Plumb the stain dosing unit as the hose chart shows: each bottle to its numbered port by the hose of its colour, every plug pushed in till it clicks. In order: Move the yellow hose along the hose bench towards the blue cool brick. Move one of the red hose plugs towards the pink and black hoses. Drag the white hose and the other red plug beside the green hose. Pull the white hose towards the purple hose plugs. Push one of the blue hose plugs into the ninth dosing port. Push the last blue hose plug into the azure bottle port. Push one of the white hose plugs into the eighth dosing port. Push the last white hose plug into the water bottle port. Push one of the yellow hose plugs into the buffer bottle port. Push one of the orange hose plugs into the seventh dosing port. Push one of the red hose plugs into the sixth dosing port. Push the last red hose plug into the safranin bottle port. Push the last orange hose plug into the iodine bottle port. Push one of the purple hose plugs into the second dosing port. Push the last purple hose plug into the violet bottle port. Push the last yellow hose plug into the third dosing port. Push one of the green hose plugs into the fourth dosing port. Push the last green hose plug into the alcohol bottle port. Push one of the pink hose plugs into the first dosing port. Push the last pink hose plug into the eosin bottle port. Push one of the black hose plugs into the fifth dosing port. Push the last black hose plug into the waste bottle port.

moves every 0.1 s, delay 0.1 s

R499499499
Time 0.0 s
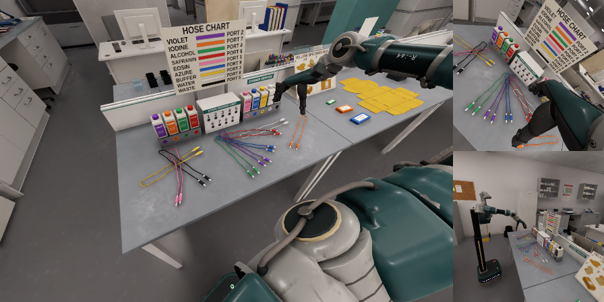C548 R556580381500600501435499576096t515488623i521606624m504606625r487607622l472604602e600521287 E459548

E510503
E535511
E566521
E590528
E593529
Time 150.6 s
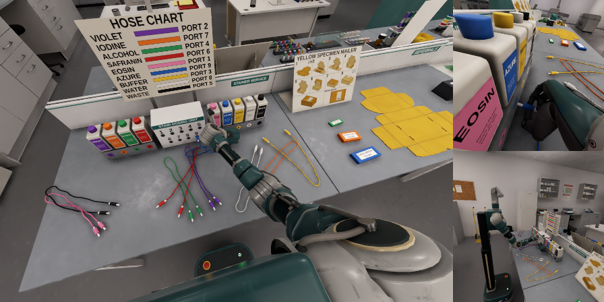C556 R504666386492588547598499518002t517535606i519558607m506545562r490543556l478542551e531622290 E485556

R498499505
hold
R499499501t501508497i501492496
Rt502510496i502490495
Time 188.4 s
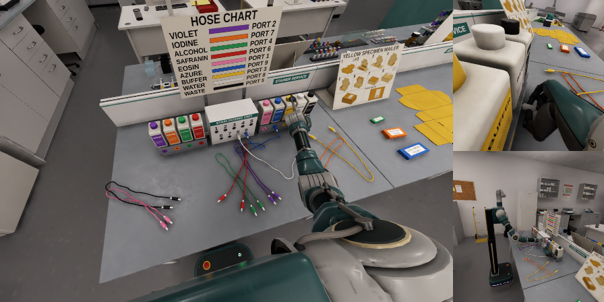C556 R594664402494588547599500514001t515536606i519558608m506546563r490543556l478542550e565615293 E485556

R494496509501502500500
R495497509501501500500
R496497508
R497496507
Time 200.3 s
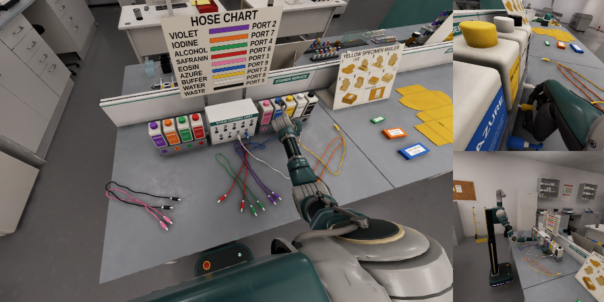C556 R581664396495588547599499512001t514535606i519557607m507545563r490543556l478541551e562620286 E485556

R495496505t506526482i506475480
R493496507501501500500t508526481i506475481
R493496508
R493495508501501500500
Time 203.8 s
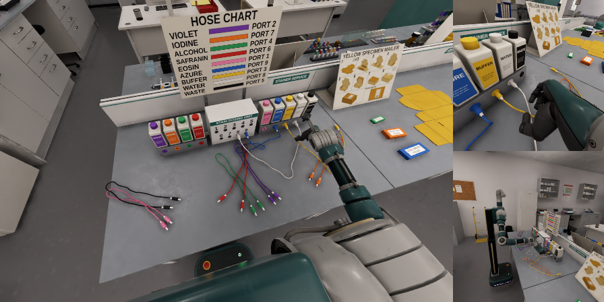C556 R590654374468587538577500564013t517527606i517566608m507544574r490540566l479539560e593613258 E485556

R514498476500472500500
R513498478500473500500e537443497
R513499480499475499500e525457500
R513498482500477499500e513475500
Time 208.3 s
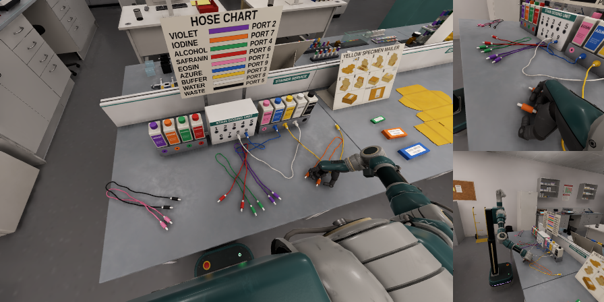C556 R602671322476589462418502557019t517523607i517570608m507544574r490540566l479539560e607596261 E485556

R499501498t501506497i502490495m500500498r500500498l500500498
Rt500497500i500498500m499500500r500500499l500500499
Rt500501500
Rt501508498i501493498m500500499r500500499l500500499
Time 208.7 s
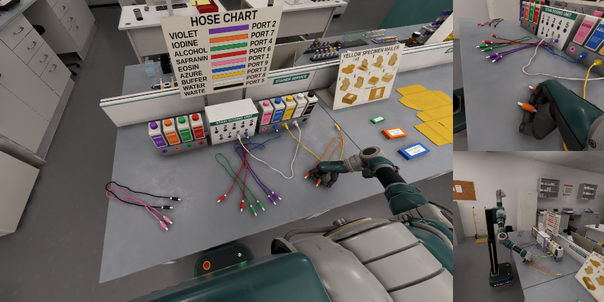C556 R602672322476589462418502557010t517528605i518563605m506544573r490540565l479539559e606596261 E485556

Rt500501500i500501500m500500501r500500501l500500501
Ri500502501m500500501
R499501499i499505502
R499503499
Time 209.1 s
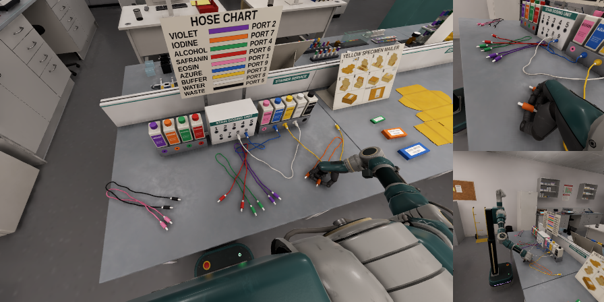C556 R602672322476589462418502557009t517529606i518564607m506544574r490540566l478539559e606596261 E485556

hold
hold
Rt500500501i499502501
hold
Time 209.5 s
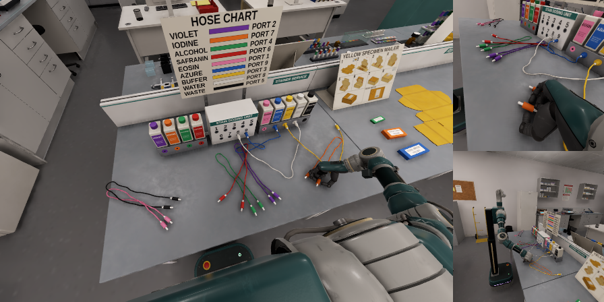C556 R602672322476589462417502556011t517528606i518565607m506544574r490540566l478539560e606597262 E485556

hold
Ri499502502
hold
hold
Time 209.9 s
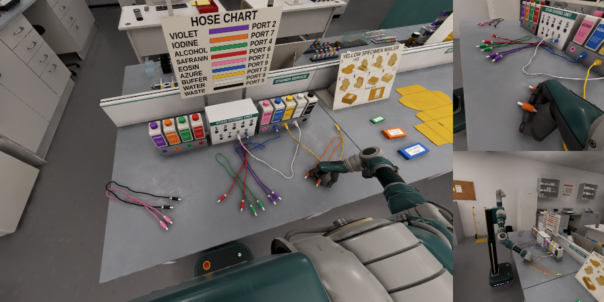C556 R602672322476589462417502556011t518528606i518565607m506544574r490540566l478539560e606597262 E485556

hold
hold
Rt500505500i500496501
hold
Ri501495501
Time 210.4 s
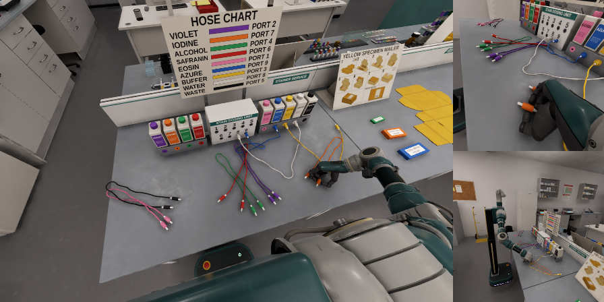C556 R602672322476589462417501556010t518529607i518565607m506544574r490540566l478539560e606597262 E485556

Ri501495500
Ri500495500
Rt500502500i500498500
Rt500501499i500497499m500500499r500500499
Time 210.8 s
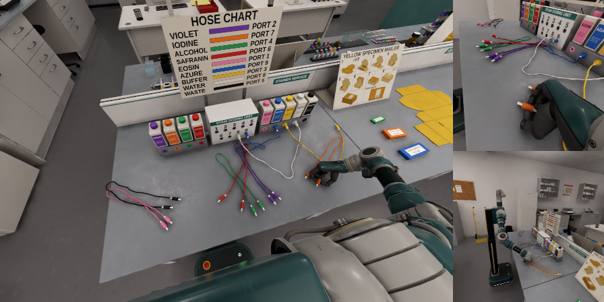C556 R602672322476589462418501557003t518533606i519559607m506544574r490540566l478539560e606597262 E485556

Rt501508496i502491496m500500497r500500497l501501498
Rt501514492i503485492
Rt502516492i503485492m500500497r500500497l501500497
R499499497i503485492m500500497r500500497l500500498
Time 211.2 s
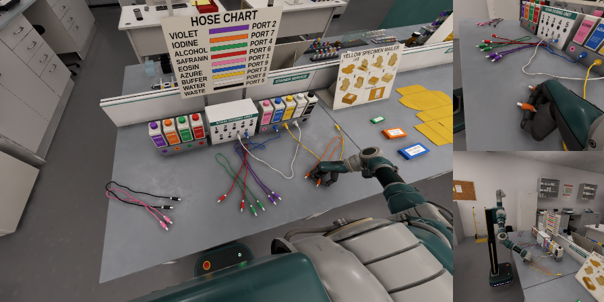C556 R602672322476589462418501557001t518534605i519557606m506544572r490540564l479540558e606597262 E485556

R499494497m500500497r500500497l500500498
R499487498m500500497r500500497l500500498
R499479499t501512494i502489494m500500497r500500497l501501498
R499474499t500507497i501493497m500500497l501501498
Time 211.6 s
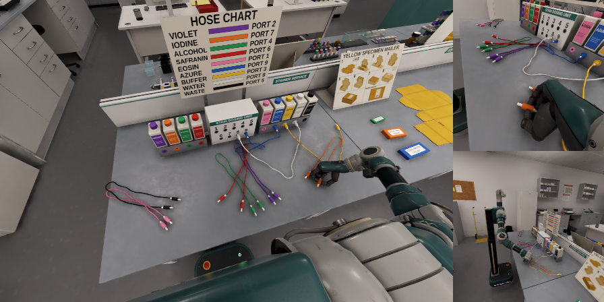C556 R602670322476589462418502557001t518534606i519557607m506544568r490540561l479540555e607595260 E485556

R499470498t500506497m500500497r500501497l500501498
R499476498m500500497l500500498
R499486499m500501498l500500498
Rt501508496i502492495m500501498r500501499l500501498
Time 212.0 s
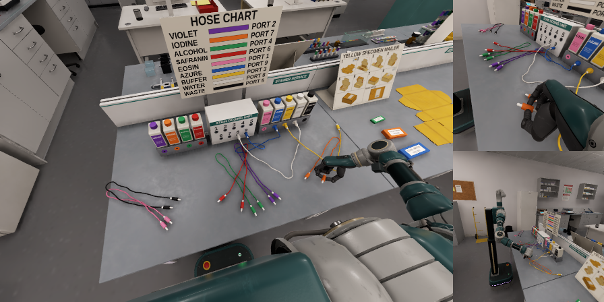C556 R602660322476589462417502556001t517534606i518557608m506544564r490540558l479541553e611590257 E485556

R499499499t501507497i501493496
Rr499502499
Ri501493496
hold
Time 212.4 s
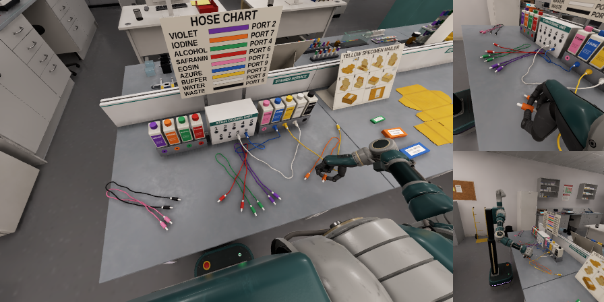C556 R602659322476589462417502556002t518534606i518557608m506545563r490542556l478542551e611589256 E485556

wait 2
B502497500
B509489500
B518479500
B525472500
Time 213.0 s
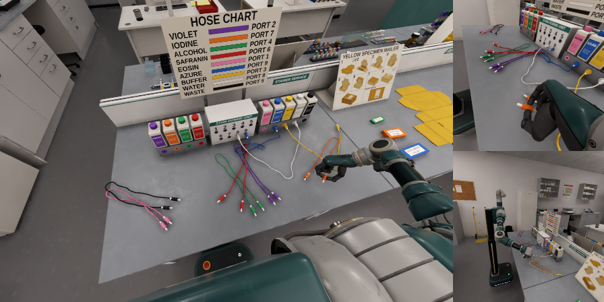C556 R602659322476589462417502556002t518534606i518557608m506545563r490542556l478542551e612590257 E485556

B525472500
B519479500
hold
hold
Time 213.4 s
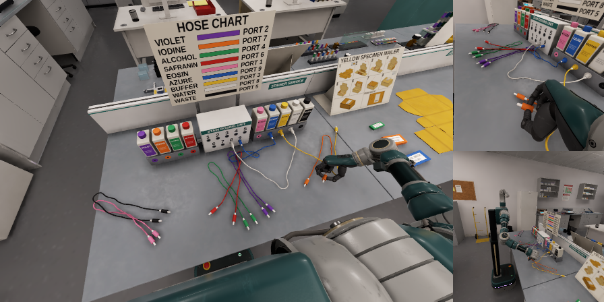C556 R602660321476589461418502557002t518534606i518557608m506545563r490542556l478542551e610589255 E485556

hold
hold
hold
hold
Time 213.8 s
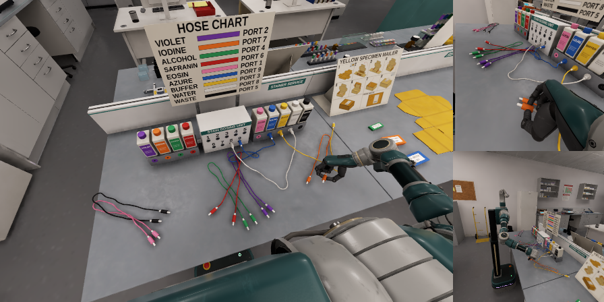C556 R602658322476589462417502556002t518534606i518557608m506545563r490542556l478542551e612589257 E485556

hold
hold
hold
hold
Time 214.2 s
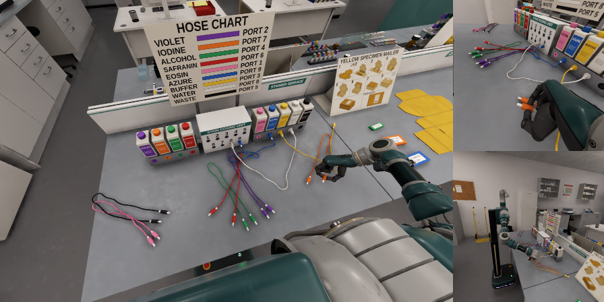C556 R602659322476589462417502556002t518534606i518557608m506545563r490542556l478542551e611590256 E485556

hold
hold
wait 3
R497499500500502500500
R491499505500511500500
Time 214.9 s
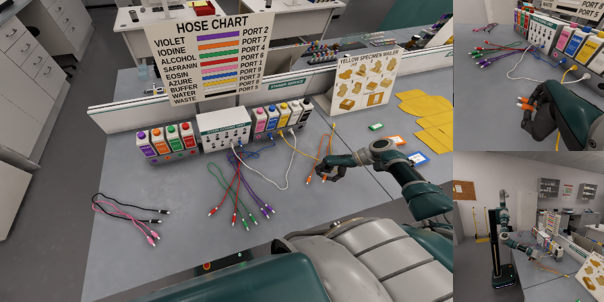C556 R602659322476589462418502557002t518534606i518557608m506545563r490542556l478542551e611590256 E485556

R484498510500521500500
R479497513501527500500
R477496514501530500500t501508496
R476496515501531500500t502510495i502491494
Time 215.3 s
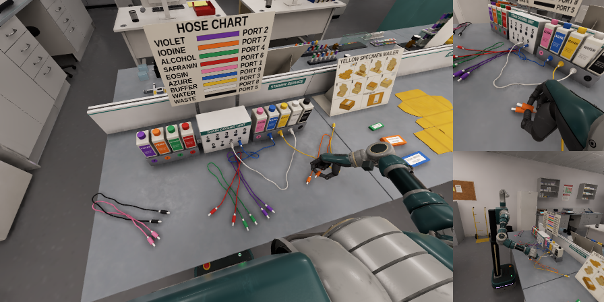C556 R595658327466589470437502578002t518534606i518557608m506545562r490542556l478542551e611591250 E485556

R476497516501532501500t502511494i502489493e499502475
R477497516501532500500t502513493i503488492e500499479
R477498516500531500500t502514492i503487492e501495483
R477497515501530500500t502516492i503486491e503493489
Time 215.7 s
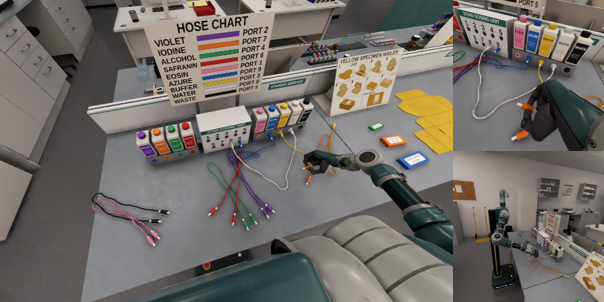C556 R586657334457589488477502597001t518534606i518557607m506545562r490542556l478542551e611591240 E485556

R476497514501529500500e498503491
R476497514501528500500e489518490
R476497515501528501500i503485491e477536490
R477497515501528500500e463550491
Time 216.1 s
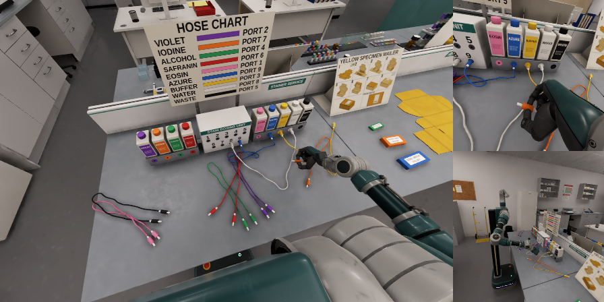C556 R577657341455589506516501599001t518535606i519557607m506545562r490542556l478542551e610593235 E485556

R476497516501530500500
R472497516501531499500
R467498515500532499500
R457497512501531499500
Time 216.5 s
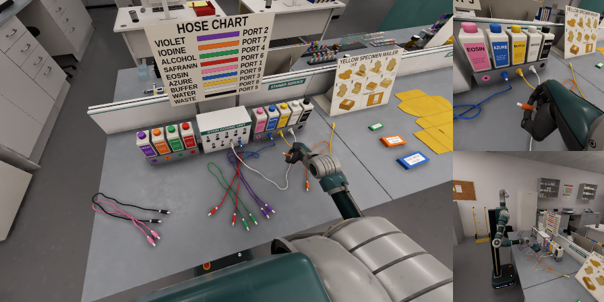C556 R567656348462589525555500584001t518535606i519557607m506545562r490542556l478542551e591615233 E485556

R446497509501530499500e420541518
R438497504502526498500e431528519
R434496500502522497500e455515523
R433496497502517497500e476506528
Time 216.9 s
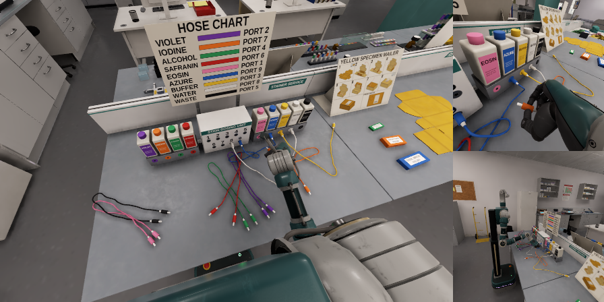C556 R547654352476588540583498556001t518535606i519557607m506545562r490542556l478542551e561632239 E485556

R434497495502515497500e487502535
R435500493502513497500e486500541
R435502492502513497500e470501536
R438508494501511498500e455501525
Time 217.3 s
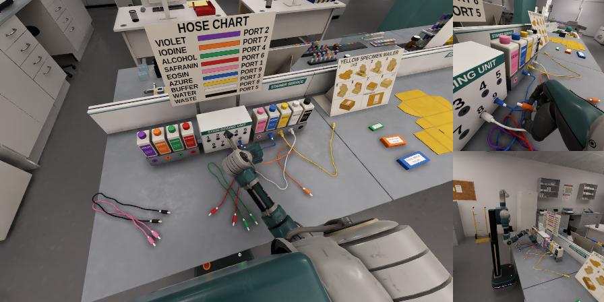C556 R520653351489588547593492537001t518535606i519557607m506545562r490542556l478542551e552634252 E485556

R443517497500509498500t502514493i503487492e450500515
R458524504500506499500t501509496i502491495r500501499
R476525511t501506497i501493496m500501500
R490518512t501507497
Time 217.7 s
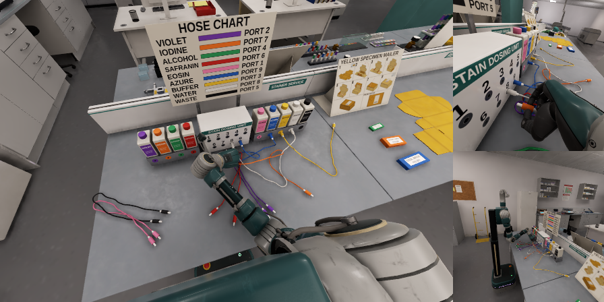C556 R501661352497587549596490525001t518534606i519557608m506545562r490543556l478542551e535634260 E485556

R497508507t502509495i502491495
R499502501500500500500t502508496i502492495
Rt501506497i501493496
hold
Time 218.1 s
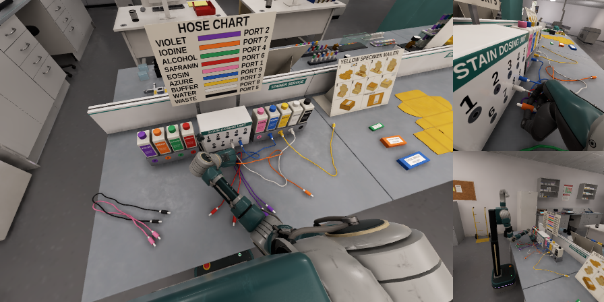C556 R500664354497587549596490525002t518534606i519557607m506546562r490543555l478542550e531634262 E485556

hold
hold
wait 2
R498499504500502500500
R497500510501503499500
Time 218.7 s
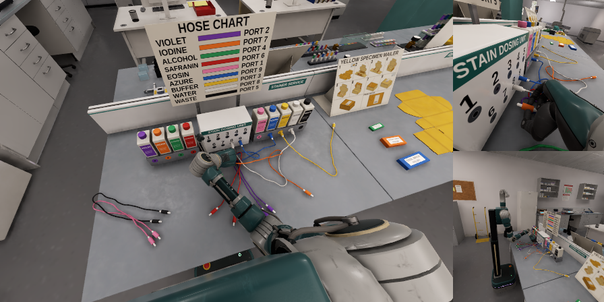C556 R500664354497587549596490525002t518534606i518557607m506546562r490543555l478542550e531634262 E485556

R496500513501503499500
R497501511
R497499508500502500500
R498500506
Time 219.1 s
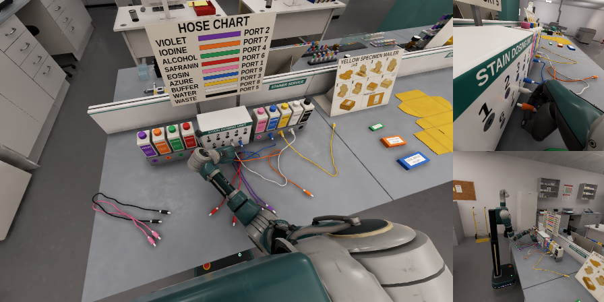C556 R499665359499587549597489522002t518534606i518557607m506546562r490543555l478542550e528632266 E485556

R497499506
R498500505
R497499504
R498499503
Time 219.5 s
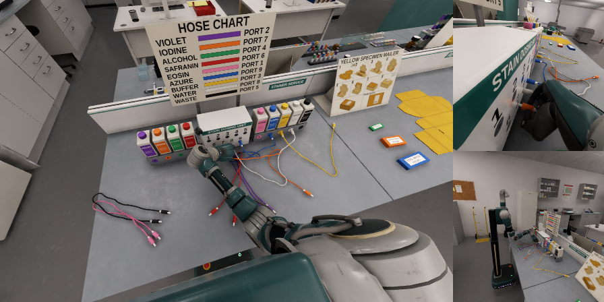C556 R498665362500587549597489521002t518534606i518557607m506546562r490543555l478542550e526631269 E485556

R498498503
Rt502508496i502491495
Rt503510495i502490494
Rt503511494i502488493
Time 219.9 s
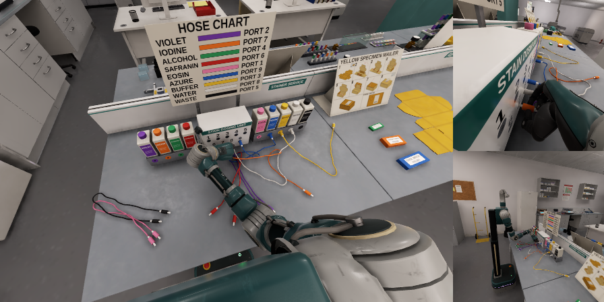C556 R498665363500587549597489521002t517534606i519557607m506546562r490543555l478542550e526631270 E485556

Rt503513493i503487492
Rt503515492i503486491
Ri503485491
R499499500
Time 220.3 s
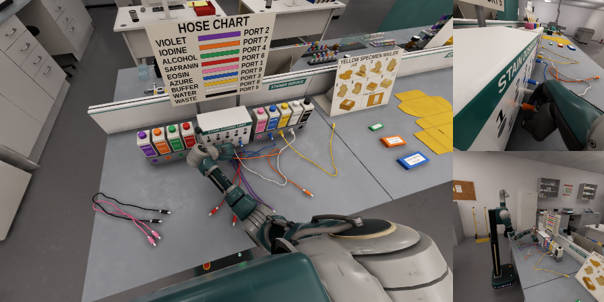C556 R498665363500587549597489521002t517535605i519557607m506546562r490543555l478542550e526631270 E485556

Rt504518490i504482489r500500501
R497498502501502500500t505525484i505477483e501498507
R496497503501504500500t505526483i505477482e499496512
R495496505500505500500t505527482i506475481e496494515
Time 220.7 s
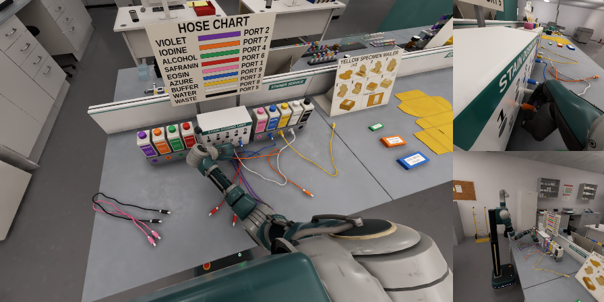C556 R497665363501587549598489519001t517535606i518557607m506546562r490543556l478542551e526631271 E485556

R495496507500505500500r500500499e494493515
R495496508501505500500e494493515
R495497509501504500500e495493515
R495497509500503501500e496493514
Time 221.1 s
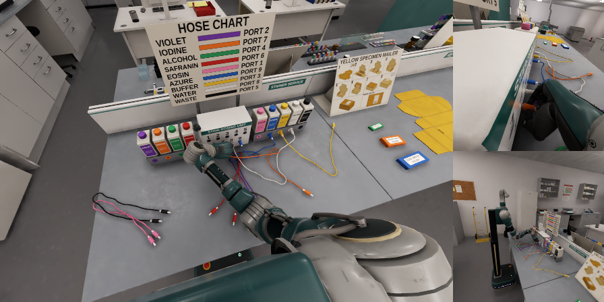C556 R496664365504587549599488512001t515536606i518558608m506546562r490543556l478542550e524629276 E485556

R495497510500502501500e497494513
R495498510e498495511
R496499509501500500500t507526481i506473479
R497498507
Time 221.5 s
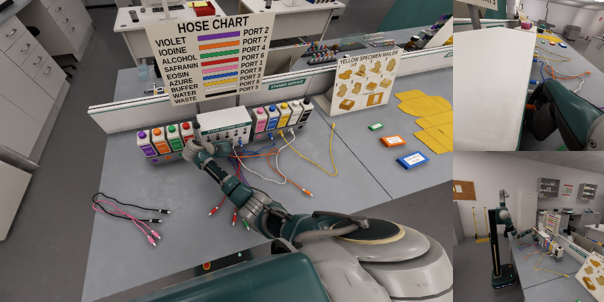C556 R496664366505587548599489509000t514536606i518558608m506546562r490543556l478542550e524627280 E485556

R499498507
R499497506
R500497505
R500498503503499501500
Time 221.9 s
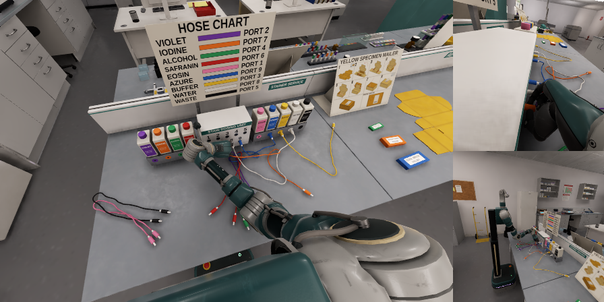C556 R496664366505587549599489509000t513537606i518558609m506546562r490543556l478542550e524627280 E485556

R500498501506499501500
R500498500
hold
R499498501
